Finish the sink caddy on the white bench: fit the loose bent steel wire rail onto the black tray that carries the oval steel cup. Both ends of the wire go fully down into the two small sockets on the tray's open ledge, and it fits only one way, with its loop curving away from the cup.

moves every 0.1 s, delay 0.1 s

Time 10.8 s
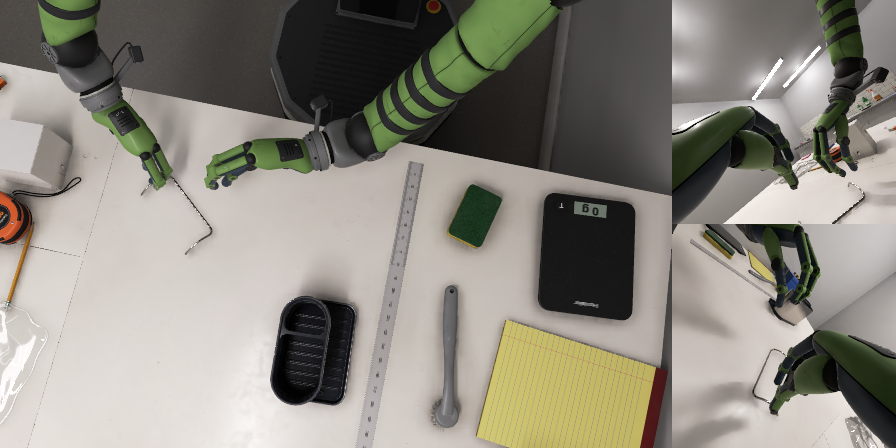C579 R417743318495595469565480427020t515524647i523559644m506559644e435617395 L453724309422556473553583519018t515475646i523442643m506441644e563640353

hold
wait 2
R501501500
R501505500
R501509499
R501513498
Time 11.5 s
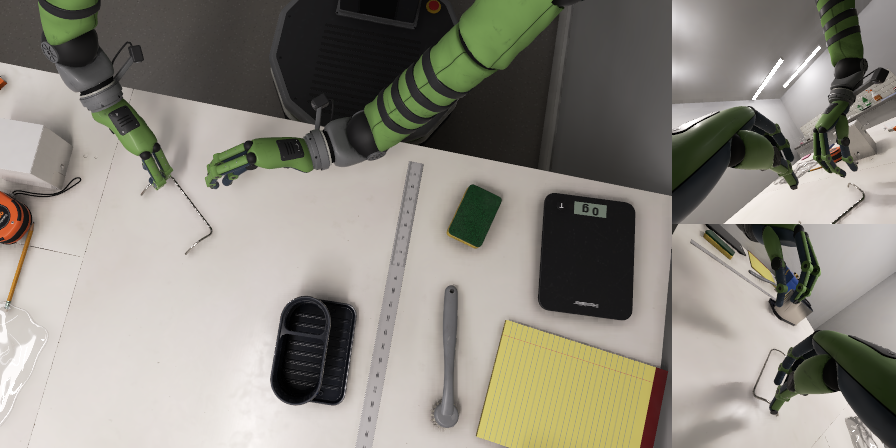C579 R417744318495595469565480427020t515524647i523559644m506559644e434618394 L454724309422556473553583519018t515475646i523442643m506441644e563639353

R501515498
R501517498
R501516499
R501514500
R501511500
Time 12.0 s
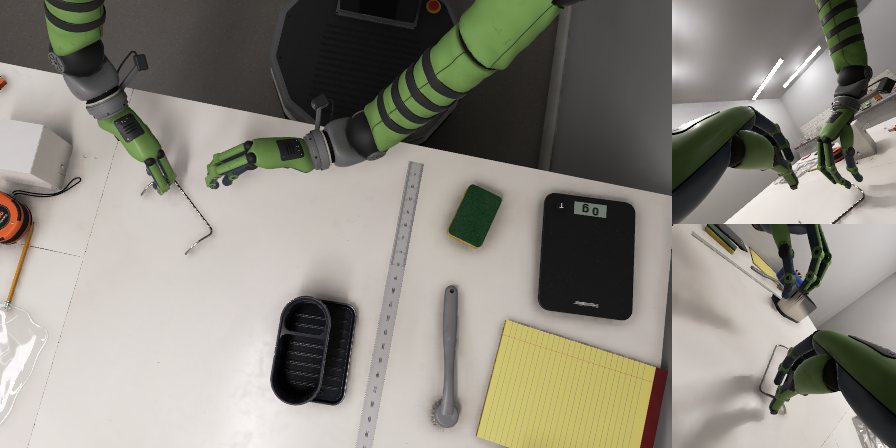C579 R417750317495595469565480427020t515524647i523559644m506559644e433622390 L454724309422556473553583519018t515475646i523442643m506441644e563639353

R501508500
hold
hold
R501500501
Rt500504499i500495500m500495500
hold
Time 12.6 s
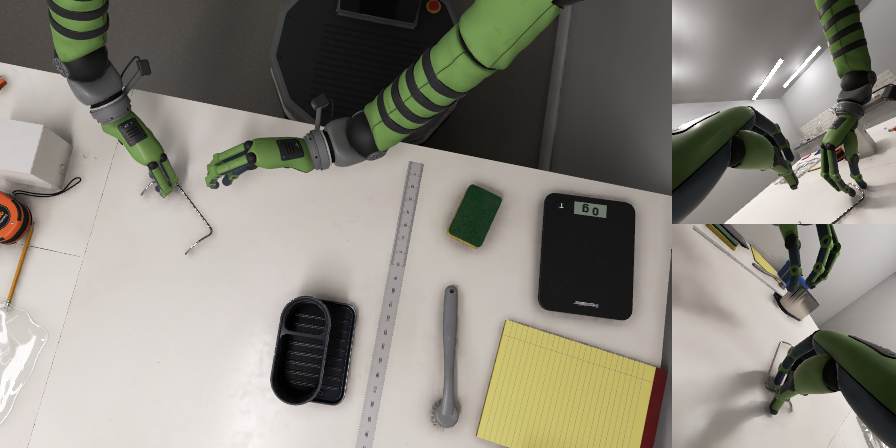C579 R417752317495595469565480427020t515524647i523558644m506559644e433624389 L454724309422556473553583519018t515475646i523442643m506441644e563639353

Rt500505500i500495500m500495500
Rt500505500i500495500m500495500
Rt500505499i500495500m500495500
Ri500495500m500495500
Rt500499500i499495500m500498500
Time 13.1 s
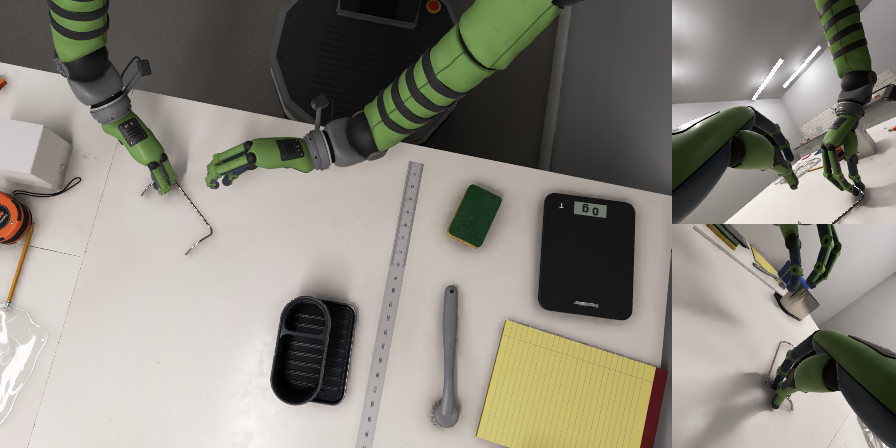C579 R417752317495595469565480427002t515533646i524550644m506550644e433624389 L454724309422556473553583519018t515475646i523442643m506441644e563639353

Rt500504500i499497498m500498498
Rt501511500i498494497m500497498
Rt501517499i498493496m500496498
hold
Ri498492496m500495497
